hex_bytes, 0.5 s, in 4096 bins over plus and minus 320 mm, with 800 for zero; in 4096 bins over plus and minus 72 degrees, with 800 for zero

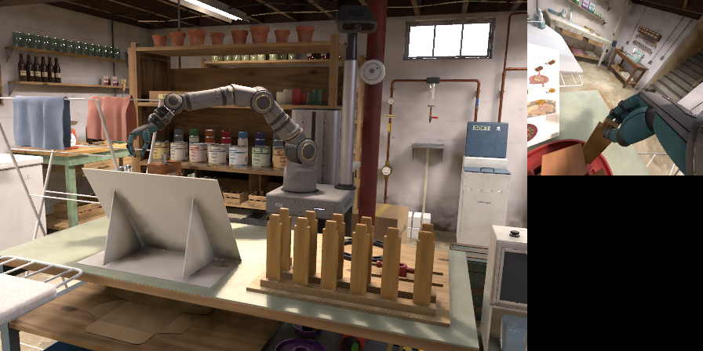R -418 187 1499, -2 95 -32, -98 -8 -19, 7, tips 12 29 104, 20 49 105, 5 49 105. Base. Camera 461, 0 17 99, 100 -1 0

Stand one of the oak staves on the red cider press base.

7EC7FB839800800800FFF8098007FB800800800800800800800800800
